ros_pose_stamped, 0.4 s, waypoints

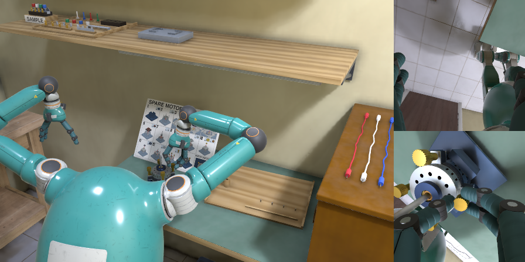R 409 -111 982, -12 27 -96, 48 -83 -30, 8, tips 0 -13 146, 12 10 146, -12 14 147. L 320 341 1094, 0 0 -100, 0 -100 0, 126, tips 0 75 145, 12 -74 147, -12 -74 147. Camera -834 -500 1815, 86 20 -46, 22 -98 0
right_pose: {position: {x: 0.4089, y: -0.1106, z: 0.9816}, orientation: {x: -0.955, y: -0.255, z: 0.026, w: 0.148}}
right_gripper: {position: 0.0081}
right_thumb: {thumb_x: 0.0000, thumb_y: -0.0133, thumb_z: 0.1461}
right_index: {index_x: 0.0115, index_y: 0.0098, index_z: 0.1456}
right_middle: {middle_x: -0.0115, middle_y: 0.0141, middle_z: 0.1468}
left_pose: {position: {x: 0.3200, y: 0.3415, z: 1.0945}, orientation: {x: 1.000, y: 0.000, z: 0.000, w: 0.000}}
left_gripper: {position: 0.1261}
left_thumb: {thumb_x: 0.0000, thumb_y: 0.0751, thumb_z: 0.1454}
left_index: {index_x: 0.0115, index_y: -0.0740, index_z: 0.1466}
left_middle: {middle_x: -0.0115, middle_y: -0.0740, middle_z: 0.1466}

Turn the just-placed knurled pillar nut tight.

right_pose: {position: {x: 0.4101, y: -0.1106, z: 0.9816}, orientation: {x: -0.973, y: 0.178, z: 0.087, w: 0.121}}
right_gripper: {position: 0.0000}
right_thumb: {thumb_x: 0.0000, thumb_y: -0.0001, thumb_z: 0.1400}
right_index: {index_x: 0.0115, index_y: 0.0056, index_z: 0.1444}
right_middle: {middle_x: -0.0115, middle_y: 0.0039, middle_z: 0.1427}
left_pose: {position: {x: 0.3196, y: 0.3414, z: 1.0947}, orientation: {x: 1.000, y: 0.000, z: 0.000, w: 0.000}}
